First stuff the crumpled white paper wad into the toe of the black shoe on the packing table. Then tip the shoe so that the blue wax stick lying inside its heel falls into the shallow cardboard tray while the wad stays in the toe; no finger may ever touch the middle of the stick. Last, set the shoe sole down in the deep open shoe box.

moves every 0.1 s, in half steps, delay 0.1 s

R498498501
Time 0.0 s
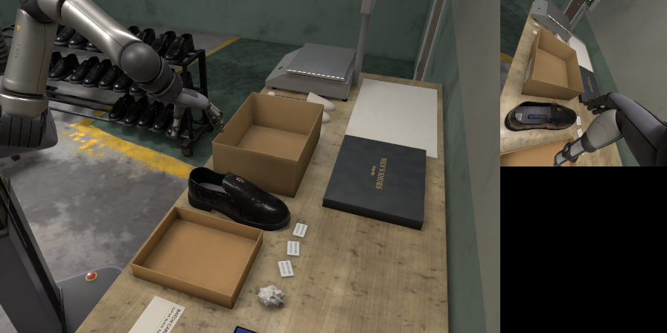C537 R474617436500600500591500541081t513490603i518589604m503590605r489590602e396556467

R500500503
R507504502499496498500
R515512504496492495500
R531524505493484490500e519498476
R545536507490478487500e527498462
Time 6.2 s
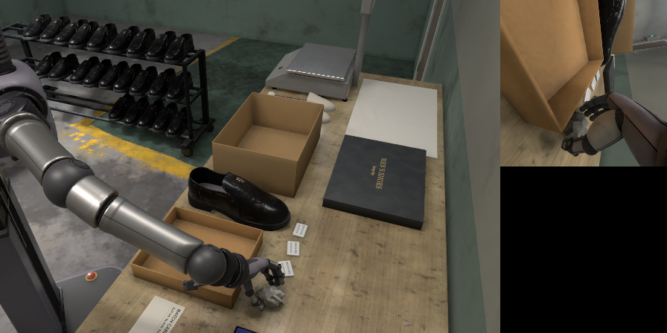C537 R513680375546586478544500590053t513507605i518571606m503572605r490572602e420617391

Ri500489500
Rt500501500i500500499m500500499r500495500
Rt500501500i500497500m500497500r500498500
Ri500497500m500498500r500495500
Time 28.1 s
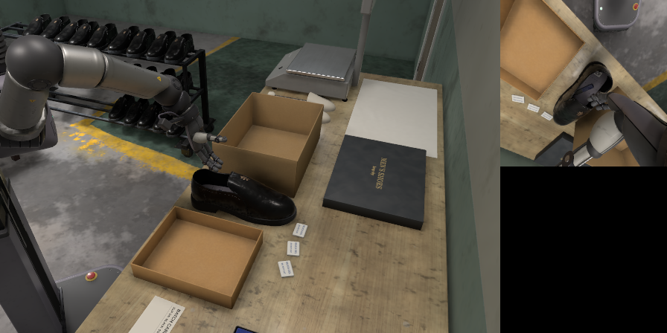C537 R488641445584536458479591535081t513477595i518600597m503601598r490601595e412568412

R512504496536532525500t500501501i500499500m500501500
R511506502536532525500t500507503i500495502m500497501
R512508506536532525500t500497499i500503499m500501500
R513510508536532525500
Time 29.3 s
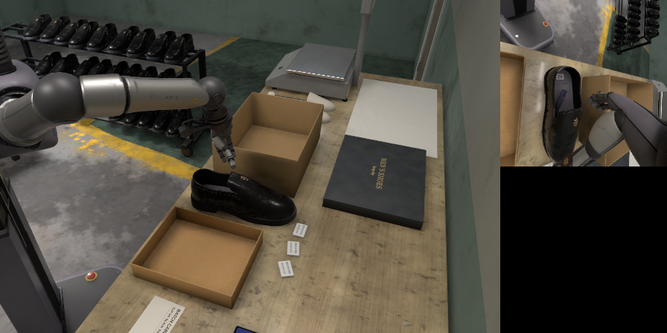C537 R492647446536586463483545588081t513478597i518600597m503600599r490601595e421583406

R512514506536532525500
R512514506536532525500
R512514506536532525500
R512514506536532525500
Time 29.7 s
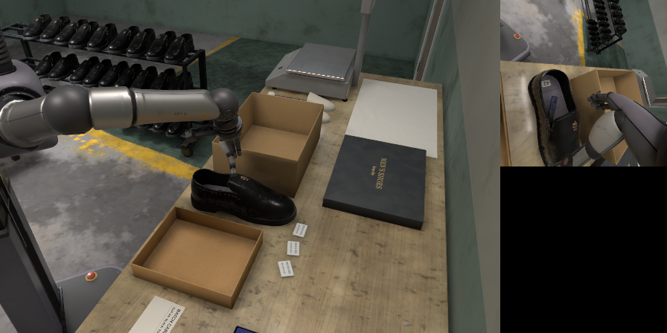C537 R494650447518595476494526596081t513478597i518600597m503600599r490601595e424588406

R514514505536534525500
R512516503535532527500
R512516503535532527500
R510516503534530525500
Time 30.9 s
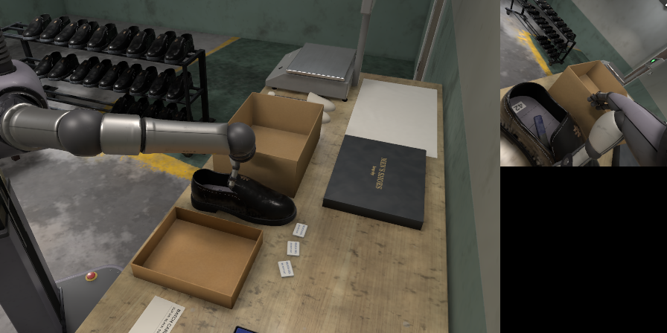C537 R497655449491599509523493597081t513478597i518600597m503600599r490601595e428598404

R512576499513498528500
R513578498513498528500
R508568501511498522500
R504556499508498517500
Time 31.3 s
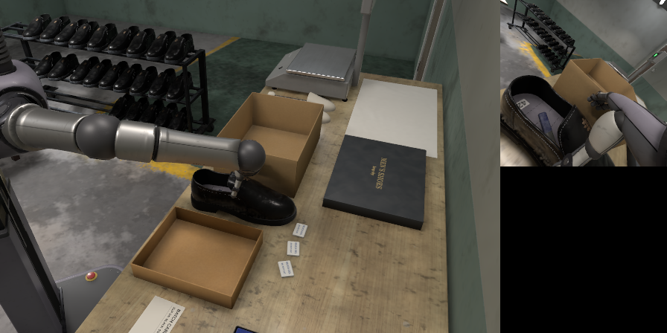C537 R498664449479597515523490597081t513478597i518600597m503600599r490601595e434605410

R501542502
R500532500
R498518501501500502500
hold
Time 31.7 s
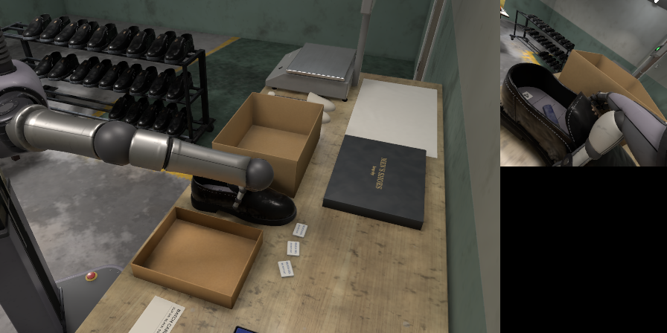C537 R499671449472594518523488597081t513478597i518600597m503600599r490601595e438612415

hold
Rt500502502i500497503m500496503r500496503
Rt500505503i500496503m500495503r500495503
Ri500494503m500495503r500495503
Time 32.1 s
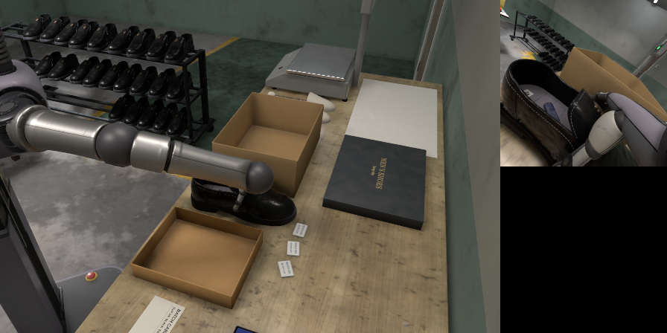C537 R499673449472594518523488597081t513479597i518600598m503600600r490600596e438613416

Ri500492504m500495503r500495503
Rt500502501i500495503m500495503r500495503
Ri500496503m500495503r500495503
Rt500498499i500500499m500495502r500495502
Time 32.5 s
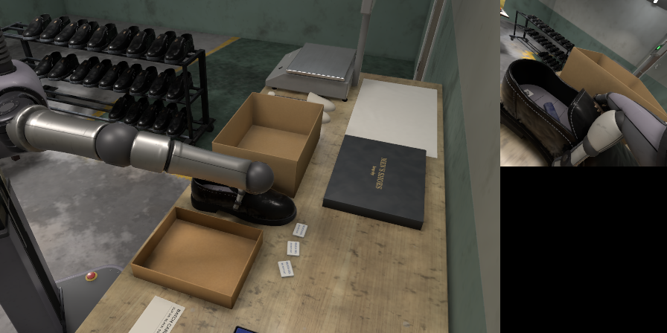C537 R499673449472594518523488597081t513484600i518592603m503593604r490594600e438613416

Rt500497498m500495501r500495501
Rm500495500r500495500
Rm500496500r500495500
Rm500496500r500495500
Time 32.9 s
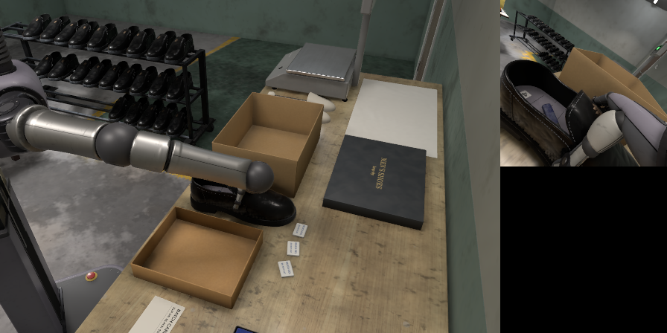C537 R499672449472594519523488597081t513481599i518591603m503587605r490587602e438613416

Rm500495500r500495500
Rr500495500
Ri500502499m500495500r500495500
Rm500495500r500495500
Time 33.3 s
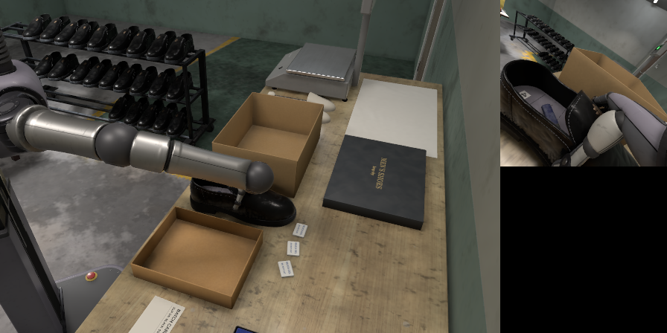C537 R499672449472594518523488597081t513481598i518590604m504581605r490581602e438613416

Rm500495500r499500500
Rt500506503i500495502m500499500r499500500
Rt500520506i500487504m500495500r500498500
Rt501534506i499480504m500490499r500495500
Rt501536505i499479504m500488499r500494500
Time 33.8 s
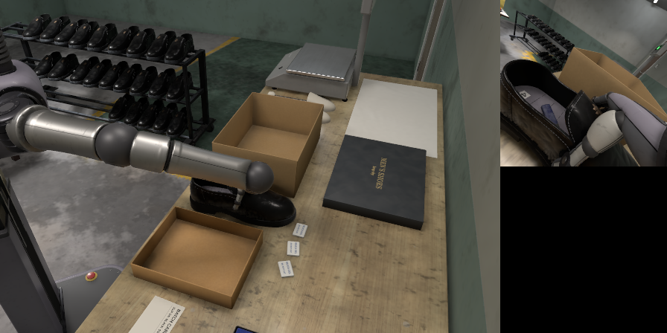C537 R499672449472594518523488597081t513484600i518587605m504579605r489579602e438613416

Rt500533503i499479503m500487498
Rm500487499r500497501
Rt499531502r500500501
Ri500485502r501499500
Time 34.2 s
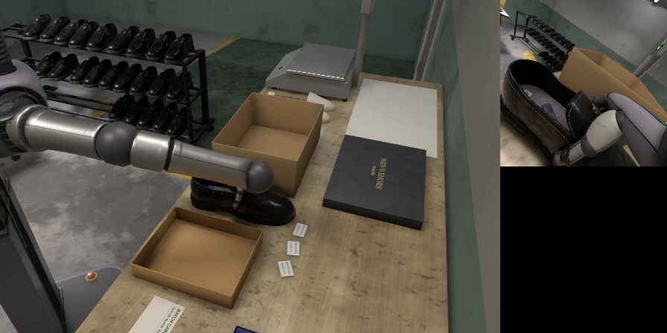C537 R499672449472594518523488597076t514490603i517581607m503576605r489577602e438613416

Rt498528502r501494500
hold
R497502500t497527501r500497500
R496496501r500499500
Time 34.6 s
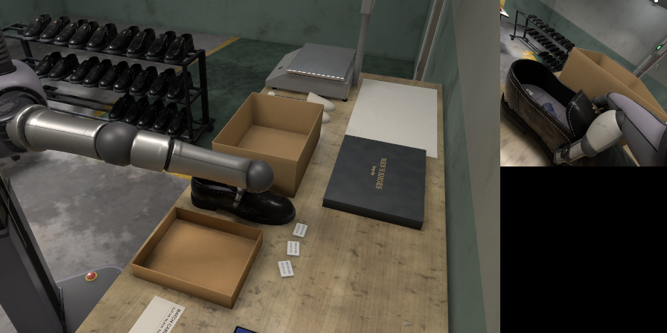C537 R499672449472594518523489597075t514491603i517582606m503576605r490577602e438613416

R488472497498498494500
R477442492496496491500
R463418480490494487500t497526501m501487499r500496500
R448408464485494486500
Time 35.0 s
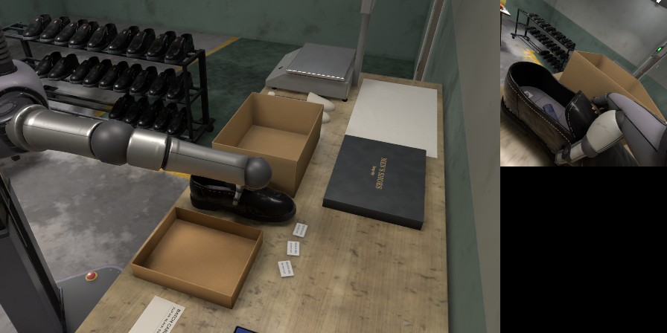C537 R498669448474595516522489597075t512491603i518582606m503577606r490578602e437610413

R434412442479494486500e421446407
R425422419475496484500
R417432402472496483500
R414440395471496484500e396532393
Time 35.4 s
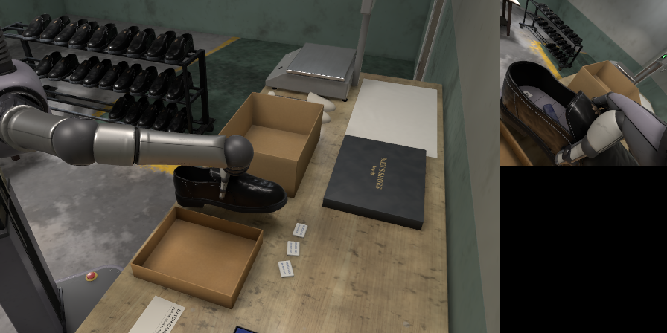C537 R489656438481598505519498598075t512491603i518581606m504577606r490578602e426600400

R419448401468494487500t500525502i499485502r500496501e413574410
R429456408464494492500e435602433
R449466418458496497500
R464474425453498500500r500492500
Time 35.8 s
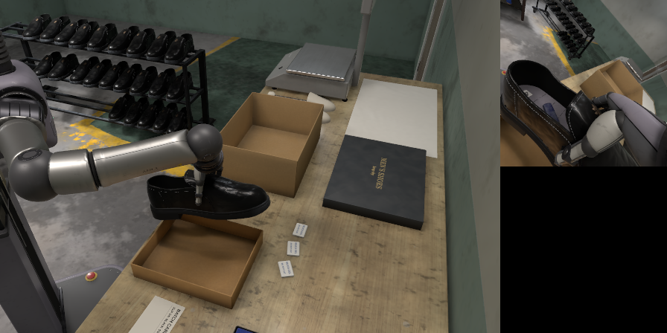C537 R477649423488599489516513598075t512491603i518581607m504576606r490577603e412608385

R478482434449498505500
R486488441447496509500
R492494446446496511500t499526502i500486502m500488499r500497500
R497498452446496511500
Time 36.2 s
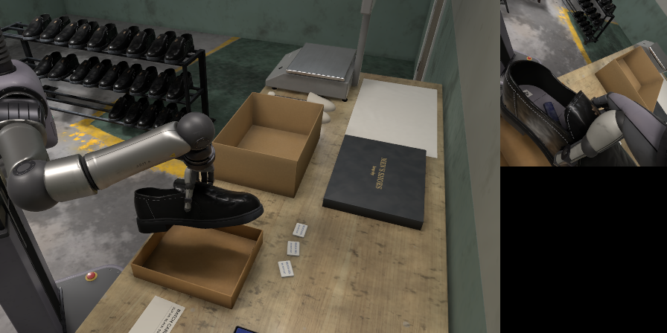C537 R473647412486592464514538592076t513490603i517581607m504576606r489576603e410612384

R500502460446494511500
R506504468446492511500
R512508479446490508500t498524502r500495500
R518512487446490508500
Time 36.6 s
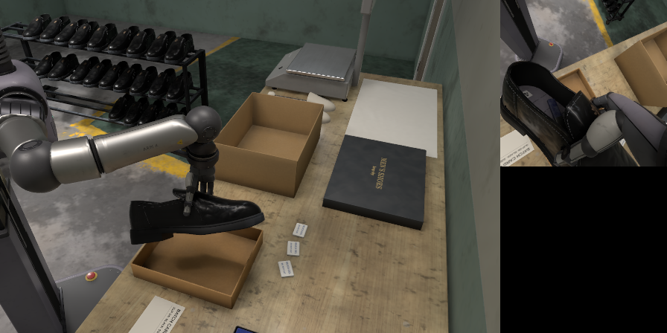C537 R474647404483578439508562578076t513490603i518582606m503576606r489577603e412604387

R522518493448488507500
R525520496448488507500r500497500
R527522500448488507500
R527522500448488507500
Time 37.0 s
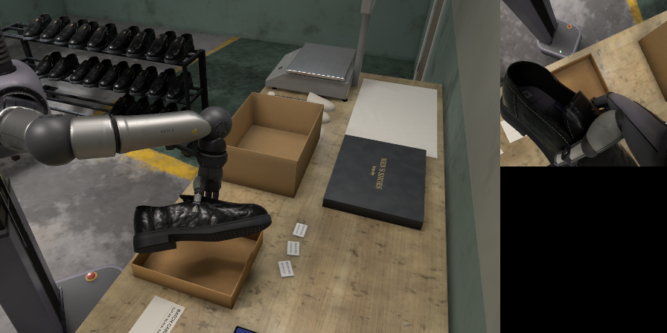C537 R477650402484557420501581558076t513490603i518582606m503576606r489577602e418595394

R527522500446488505500i499485502r500495501
R527522500446486505500
R527522502446486505500
R528520504447486502500t499524502r500492500
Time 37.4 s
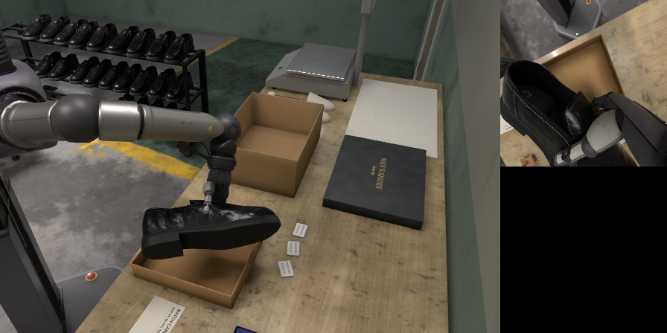C537 R482653401488532406495594533076t512490603i517581607m503576606r489577603e426591405

R529518506447488499500
R532516509448486497500e545522574
R534514509448486494500
R534514512447486492500t499524502i500487502r501494500
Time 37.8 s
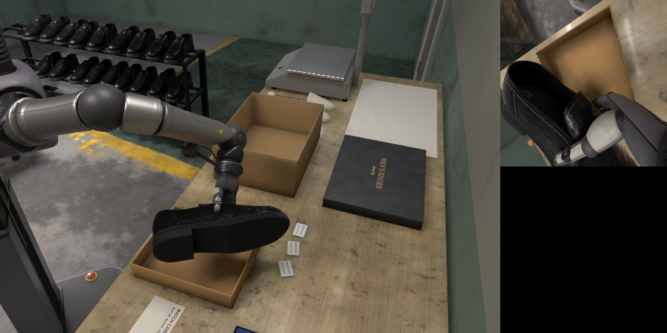C537 R487655401494505400493600506076t513490603i517581607m503576606r489577603e434592417

R533512511448486491500
R528510511450488490500
R522508513453488490500
R515504514454490489500
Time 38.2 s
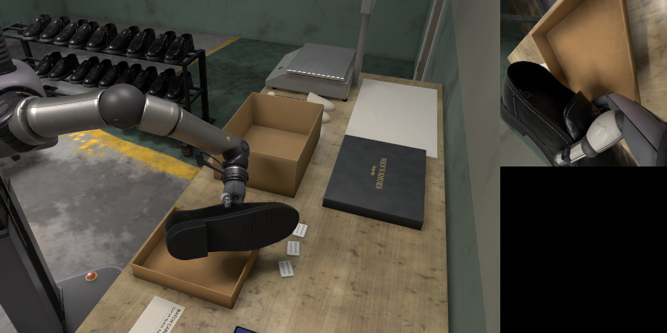C537 R492656402500482402497598482077t513490603i518582606m503576606r490577603e440598429

R507502512459492488500
R501500512462494489500
R496498511463496487500e511536534
R494496512463496487500e510538530
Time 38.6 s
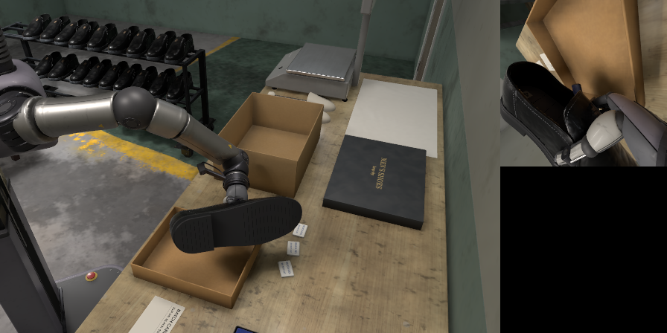C537 R494657404503460408504592460077t513490603i518582606m503576606r490577603e442603437

R493496510463498487500
R493496510464498489500
R495496506474498492500
hold
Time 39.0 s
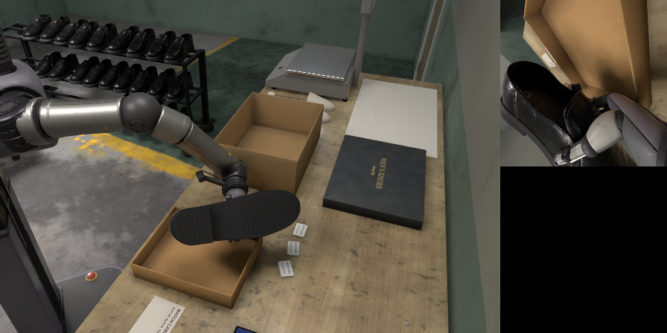C537 R494656406501442419510581442077t513490603i518582606m503576606r490577603e444609442

R497496502
hold
hold
hold
hold
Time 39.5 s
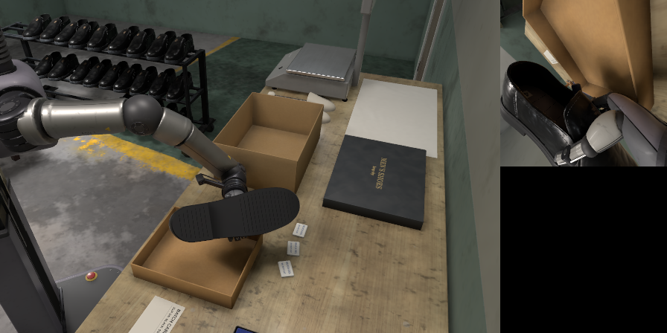C537 R494656407501438421511578439076t513490603i518582606m503576606r490577603e444611443

R496494501
R494494499
hold
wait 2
R497496500499500498500
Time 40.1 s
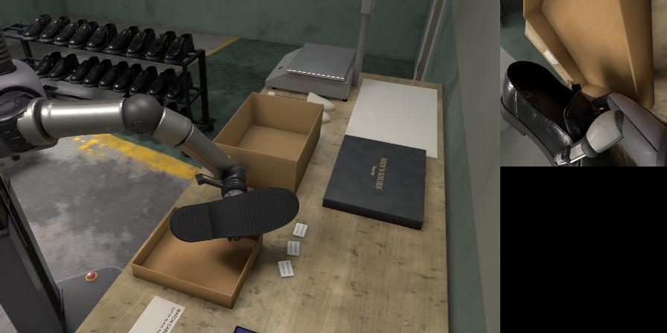C537 R493656407501438421511578439076t513490603i518582606m503576606r490577603e444611443

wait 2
R495490504488500494500
R493484508476498488500
R493478510467498482500t500524502i499486502m501488500r499494501e501524534
R491474512464496482500e499522543
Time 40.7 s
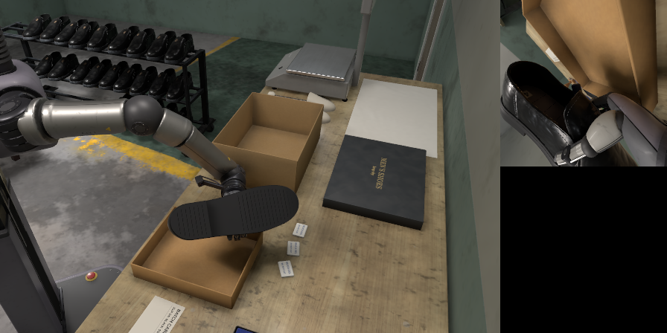C537 R493655407499433426514574434076t513490603i518582606m503576606r490577603e444612444

R493472510467498482500e498522544
R492468509468498484500e497518540
R493466508471498484500
R493466508472498486500e498512534
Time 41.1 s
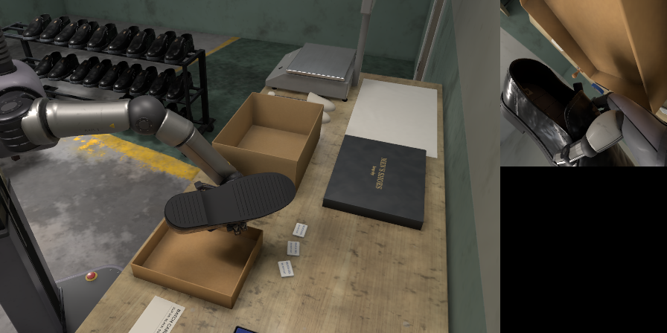C537 R492651409493421438521559422076t515490603i517581607m504576607r489576604e444615450

R495474506e498512527
R495482504
Rt497524502m500488499r501495500
hold
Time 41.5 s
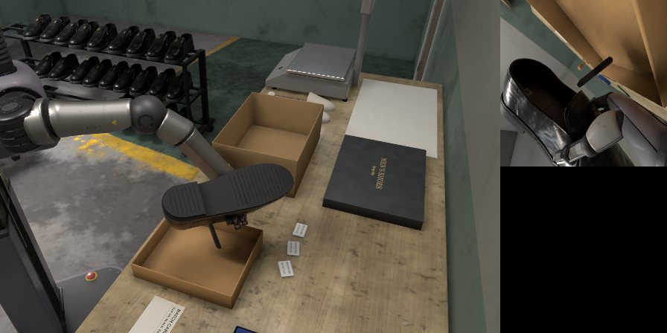C537 R492648410490416446524550417076t515490603i517581607m504576607r489576604e443617455

R496494501499500498500
hold
Rt496524502i500488502
hold
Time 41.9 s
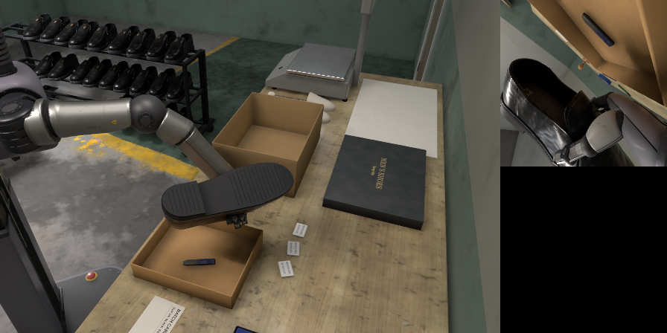C537 R492647410489416447525549417076t515490603i517581607m504576607r490576603e443617455

hold
hold
hold
R495498496515504506500
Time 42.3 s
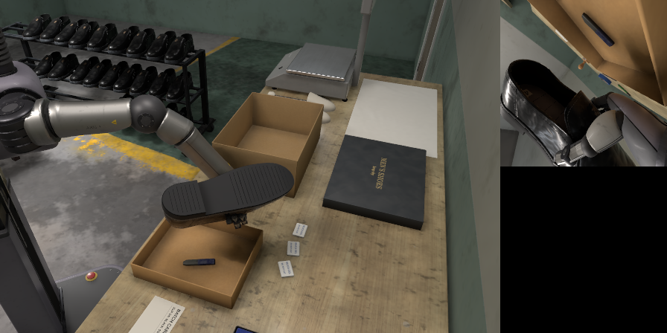C537 R492647410489416447525549417077t514490603i518582606m504576607r490576603e443617455

R493498490530508510500
R489498486542512516500
R488496484548514517500
R488496484549514519500
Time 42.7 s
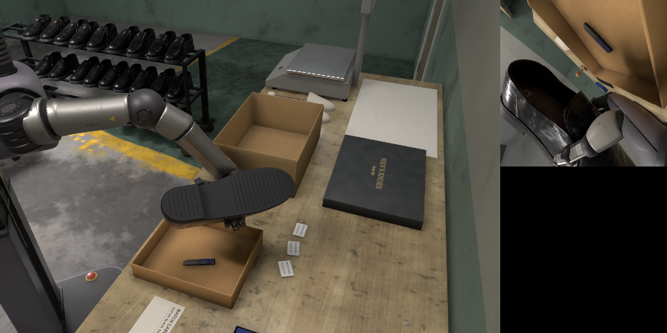C537 R491648408491424436518562424077t514490603i518582606m504576607r490576603e443613454

R488498484550514517500
R488498484550514517500t496524502m500489499
R488496484549514516500e493448453
R488496487549516516500e492454449
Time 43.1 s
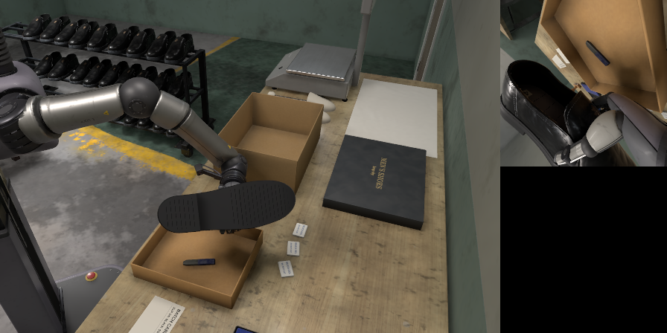C537 R490649405492442419506581442077t513490603i518582606m504576607r490577603e442604449

R486494488550516513500
R481496492550518510500
R481494494550518507500
R478494497549520506500
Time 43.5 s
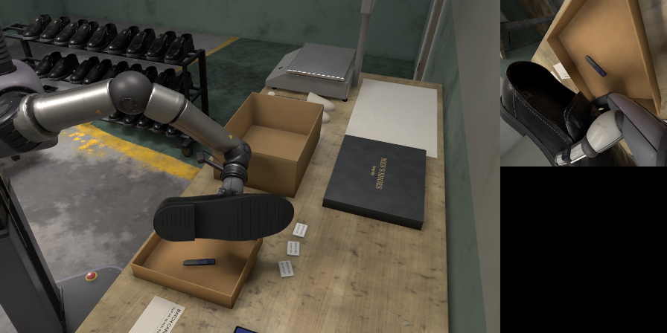C537 R488650403488465407496594465076t512490603i518582606m503576607r490577603e441597442

R477492500548522504500
R476492501547522503500
R476492501548522501500
R474492499550522503500t499524502r500494500
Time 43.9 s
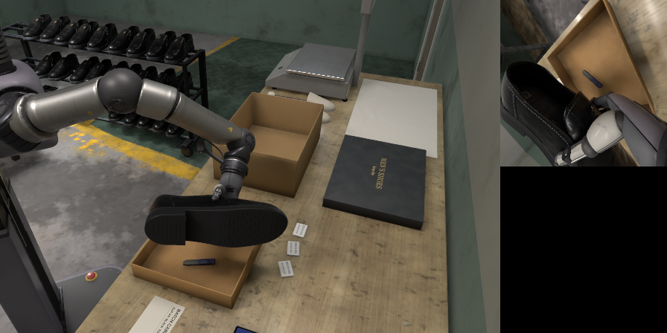C537 R484650402478489403491599491076t512490603i518582606m503576607r490577603e438592434

R474492499550522503500e481490437
R476492498550522503500
R477492500548524501500
R481492504547524500500
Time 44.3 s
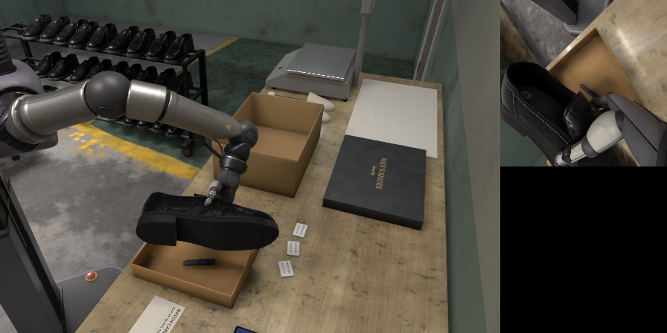C537 R481650402468511406490598515076t512490603i518582606m503576607r489577603e435590425

R485490514546526498500t500524502r500493500
R492488526544528495500
R500484537541532492500
R506482548539534489500
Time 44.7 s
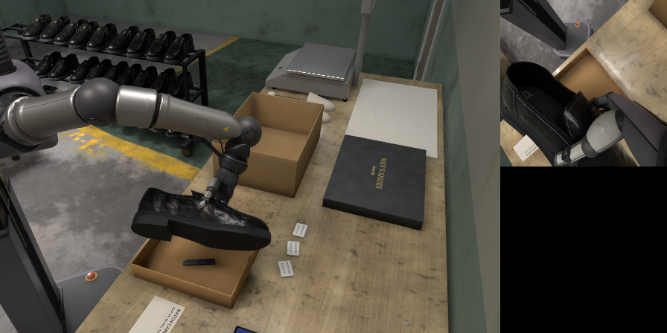C537 R479650404457534417495591540076t512490603i518582606m503576607r489577603e433590418

R511480554536536485500
R511480559536536485500
R513480560535538484500
R513480560535538484500
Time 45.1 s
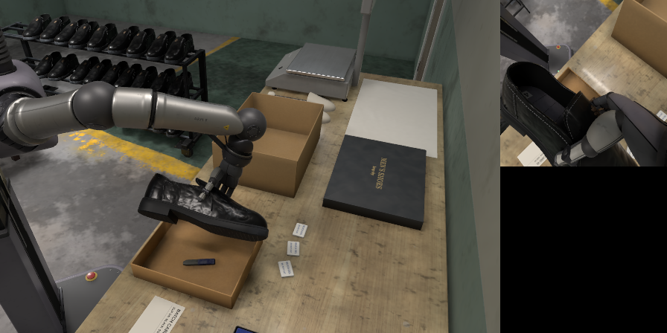C537 R480649413445555437512579560076t512490603i518582606m503576607r489577603e432591416

R513480558535538484500
R511480559536538485500
R511482559538538484500
R511480559538538484500
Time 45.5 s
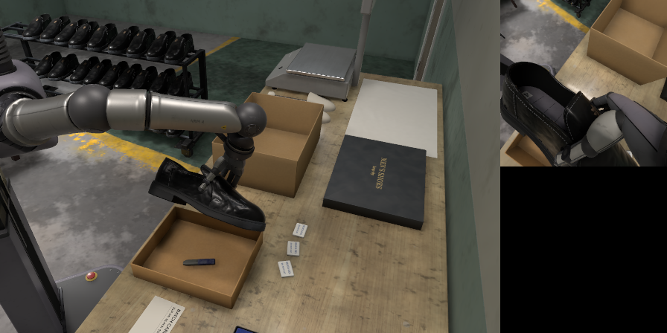C537 R482647422440570461531565569076t512490603i518582606m503576607r489577603e431591413

R511482559536538485500
R511480559535538484500
R510482560535538484500
R512478563537538483500e473512453
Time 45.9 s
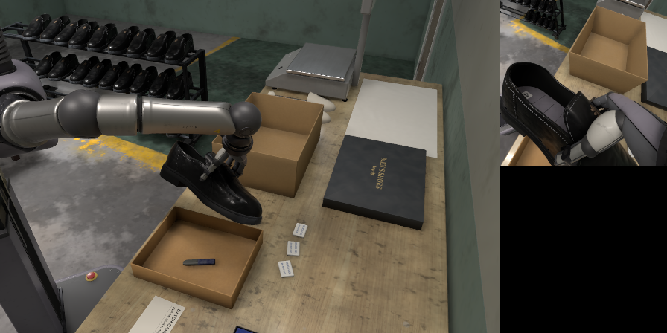C537 R484645431441579484547550572076t512490603i518582606m503576607r489576603e428591408

R515474566536536481500
R522462573534536479500t501524502i499488502
R528452581532534476500
R535438591528534471500
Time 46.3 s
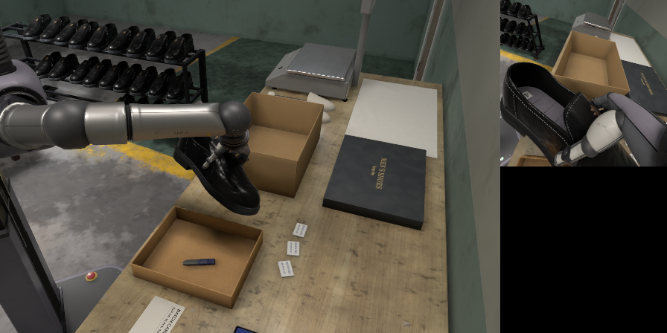C537 R488642443450585513567529568076t513490603i517582606m503576607r489576603e424592402

R541428599526534468500
R547426607525534466500
R551432612521534467500
R556446618514534472500
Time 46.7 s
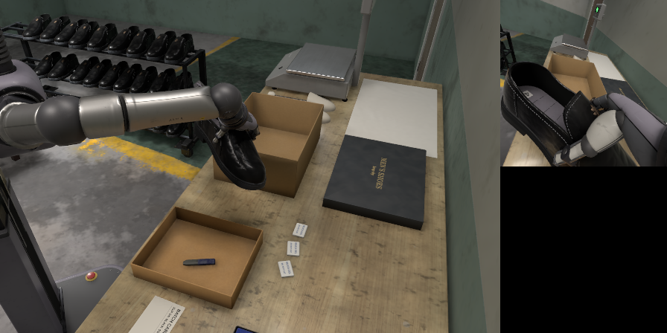C537 R495632458468589533582508557076t514490603i517582606m503576607r489576603e422590401

R560462625508536477500t498524502
R565480631500536480500
R569496636495538484500
R573508638492538486500
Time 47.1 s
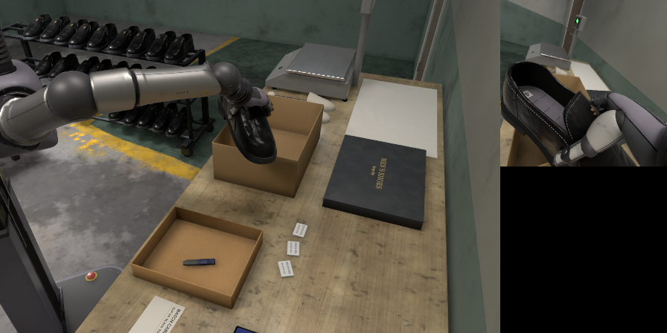C537 R505627476486590540591495541076t514490603i517582606m503576607r489576603e425583411

R574514639489538488500
R575516641489538488500
R572514636487536490500
R550510605491528492500
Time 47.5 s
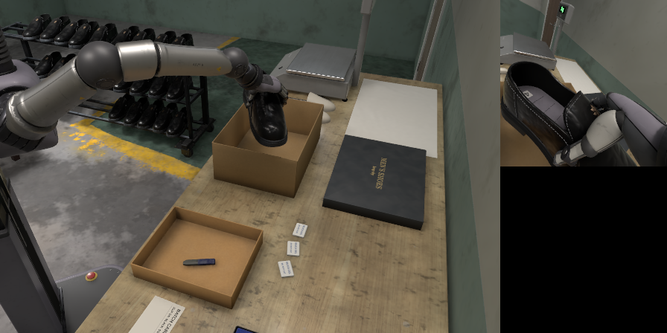C537 R518629496499593537597492522076t514490603i517582606m503576607r489576603e431578434

hold
R507498530t497524502i500488502
hold
hold
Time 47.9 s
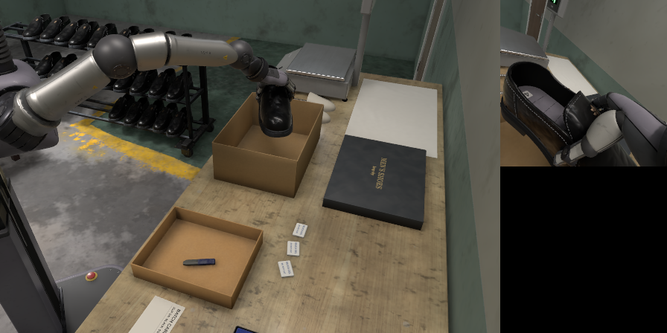C537 R523631507505594534599490513077t513490603i517582606m503576607r489576603e433581451

hold
hold
hold
R497494500
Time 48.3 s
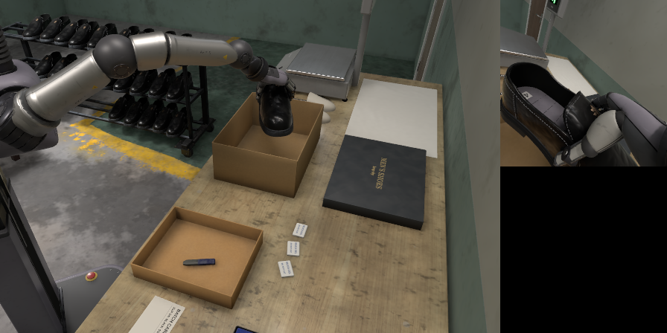C537 R523631507505594534599490513076t513490603i517582606m503576607r489576603e433581452

R497512500501500502500
R500544503498502504500
R499578506498502507500
R499602506
R498610504498502504500
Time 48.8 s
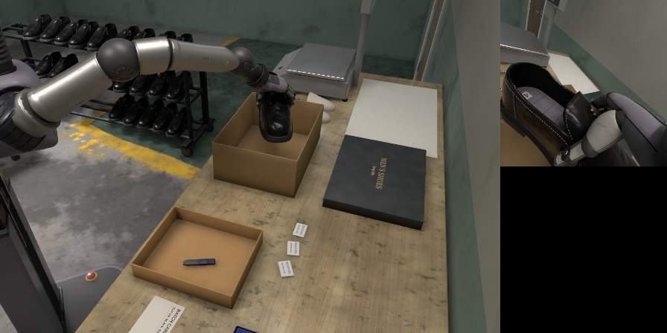C537 R524638507503594533599492513076t513490603i517582606m503576607r489576603e434583453

R497612502
R496608501
R496600501
R496588501
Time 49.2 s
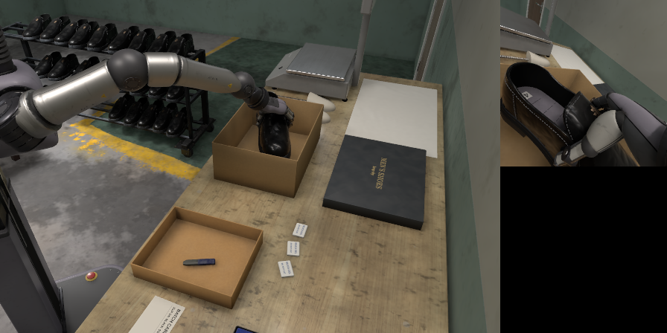C537 R524656508502594533599493512076t513490603i517582606m503576607r489576603e437590455

R496574501
R496558501
R497544500
R496530498
